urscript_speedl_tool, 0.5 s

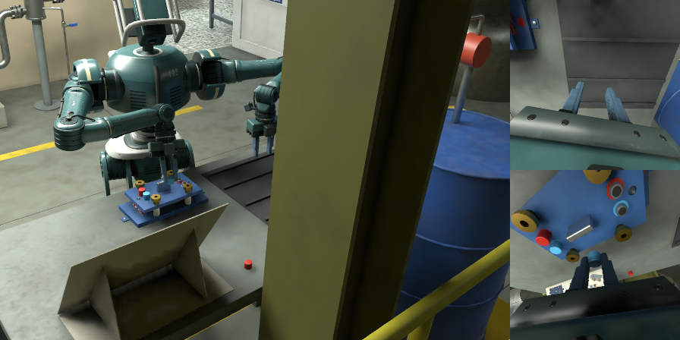R -218 917 1504, 15 90 -40, 93 1 37, 22. L 77 875 1639, 0 100 1, 89 0 46, 41. Base. Camera 1041, 3 50 87, 100 -6 0

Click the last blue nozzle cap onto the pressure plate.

speedl(in_tool([0.074, 0.111, -0.035, -0.02, 0.01, -0.06]), a=5) # right
rq_move(230) # right
speedl(in_tool([0.000, 0.000, 0.000, 0.00, 0.00, 0.00]), a=5) # left
rq_move(161) # left
set_base([0.000, 0.000, 0.000])
